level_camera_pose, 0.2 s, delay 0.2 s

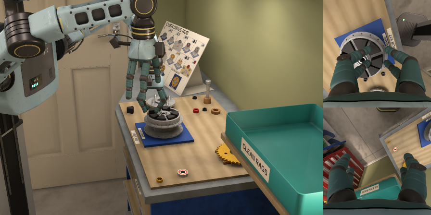R -46 414 1053, 0 100 0, 29 0 96, 112, tips 19 -66 131, 19 66 131, -19 66 131, -19 -66 131. L -35 662 1454, -3 98 -21, -99 0 14, 27, tips 18 24 131, 19 -20 130, -19 -23 131, -19 24 131. Base. Camera 785, 0 41 91, 100 0 0
R488603513500600500529500596112t500500500i500500500m500500500r500500500 L491665614497598479401500514027t500500500i500500500m500500500r500500500 B500500500

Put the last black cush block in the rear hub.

L484661630499600491400500509062t500515501i500481501m500484501r500516501
